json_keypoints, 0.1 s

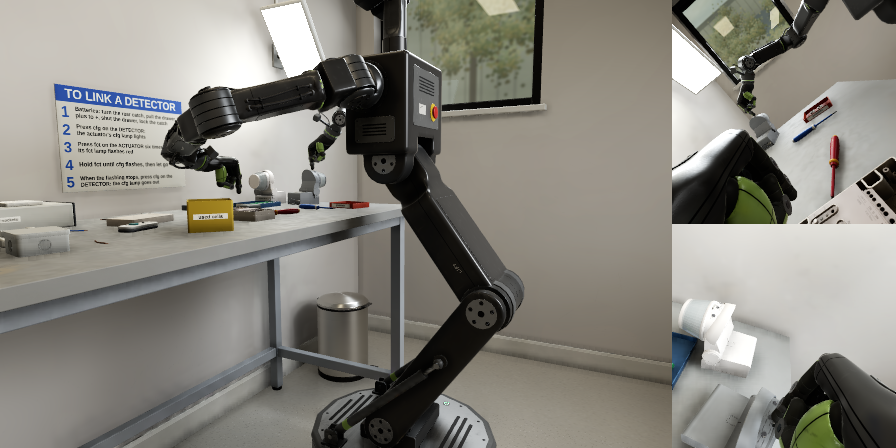R 532 -395 996, 8 19 -98, 94 -33 1, 0, tips 21 44 81, 18 48 124, 6 43 74, -10 40 66, -22 38 60. L 443 157 930, -6 -51 -86, 9 86 -51, 0, tips 21 -44 80, 18 -45 123, 6 -44 74, -10 -41 66, -22 -39 60. Base. Camera -474 1201 988, 49 -86 -12, -87 -49 -1
{"right": {"points": [522.6, -418.4, 1113.2, 522.1, -392.0, 995.7, 541.0, -398.6, 995.8], "thumb": [21.4, 44.3, 80.8], "index": [17.5, 47.8, 124.4], "middle": [5.9, 43.1, 74.4], "ring": [-10.1, 39.9, 66.2], "little": [-22.2, 38.3, 60.1]}, "left": {"points": [450.4, 217.6, 1033.2, 444.3, 165.3, 924.9, 442.5, 148.2, 935.1], "thumb": [20.7, -44.3, 80.3], "index": [17.6, -45.4, 123.4], "middle": [5.9, -43.7, 74.3], "ring": [-10.1, -40.6, 66.2], "little": [-22.0, -38.7, 59.7]}, "base": [0.0, 0.0, 0.000]}

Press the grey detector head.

{"right": {"points": [522.2, -418.7, 1112.7, 521.8, -392.2, 995.2, 540.7, -398.9, 995.4], "thumb": [21.4, 44.2, 80.7], "index": [17.7, 48.2, 124.1], "middle": [6.0, 43.5, 75.1], "ring": [-10.2, 39.8, 66.6], "little": [-22.1, 38.3, 60.2]}, "left": {"thumb": [20.7, -44.2, 80.2], "index": [17.3, -45.3, 123.3], "middle": [5.8, -43.8, 75.0], "little": [-21.7, -38.8, 59.8]}}
